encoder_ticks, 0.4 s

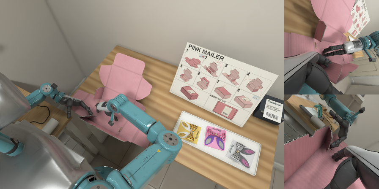R joints 71 21 -85 100 72 -51 -15, 405 56 15, 1 3 -100, 0 100 3, 96, tips 15 -13 122, 21 106 124, 4 107 125. L joints 1 43 -7 112 105 -73 40, 323 155 71, -53 -85 -6, -70 39 59, 96, tips 16 12 123, 21 -106 124, 4 -106 125. Torso joints 262. Base. Camera 141 -369 873, 46 31 -83, 49 -87 -6
2858,2285,1079,3185,2867,1465,1876,96,15,-13,122,21,106,124,4,107,125,2065,2542,1965,3321,3243,1217,2506,96,16,12,123,21,-106,124,4,-106,125,262,0,0,2048

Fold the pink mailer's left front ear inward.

2850,2279,1070,3170,2866,1468,1866,89,14,-7,123,21,106,124,4,105,127,2075,2522,1945,3302,3242,1194,2416,96,15,12,123,21,-106,124,3,-107,126,261,0,0,2048
